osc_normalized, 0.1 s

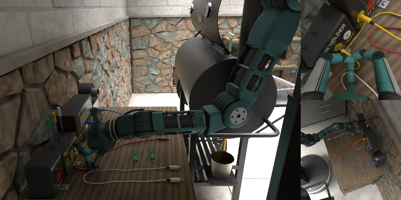R 651 -25 911, 55 -32 -77, -82 -7 -56, 0, tips 0 1 132, 9 5 137, -9 5 138. Base. Camera 493 626 1354, -8 -93 -37, -100 9 -2

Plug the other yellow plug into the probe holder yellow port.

[0.004, -0.003, -0.007, 0.000, 0.000, 0.000, 0.64, 0.000, 0.000, 0.000, 0.000, 0.000, 0.000, 0.000, 0.000, 0.000, 0.000, 0.000, 0.000]
